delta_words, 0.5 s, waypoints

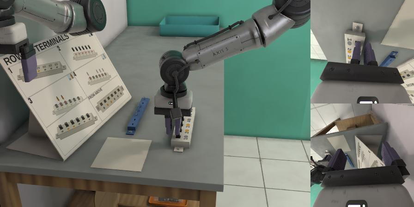R -321 254 714, 0 100 0, -99 0 17, 94. L 39 469 846, 0 100 0, -98 0 17, 12. Camera 519, -1 42 91, 100 2 0

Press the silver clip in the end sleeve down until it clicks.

R right 0 L right 1 away 1 tipaway 0 close 1
